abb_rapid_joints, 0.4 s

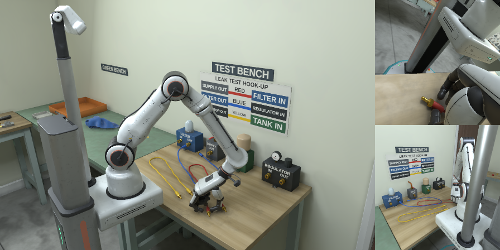R joints 34 35 113 -21 81 159, 343 -205 -3, 0 0 -100, -80 60 0, 13, tips 25 43 154, 25 91 155, 9 62 105, -14 57 94, -31 55 84. Torso joints 531. Base. Camera -395 -1084 874, 55 75 -37, 80 -60 -3
MoveAbsJ [33.6,35.1,113.4,-21.1,80.8,158.9], vmax, fine, tool0;
g_MoveTo 12.7;
Set_thumb [24.9,42.6,154.4];
Set_index [24.7,91.2,155.3];
Set_middle [8.6,61.9,105.3];
Set_ring [-14.0,57.0,93.7];
Set_little [-30.5,55.4,84.5];
Set_torso [530.7];
Set_base [0.0,0.0,0.0];

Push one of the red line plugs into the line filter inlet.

MoveAbsJ [33.6,35.6,113.1,-21.1,80.5,158.7], vmax, fine, tool0;
g_MoveTo 7.6;
Set_thumb [24.0,46.6,154.3];
Set_index [24.9,87.6,156.3];
Set_middle [8.3,62.1,104.8];
Set_little [-30.2,55.5,84.5];
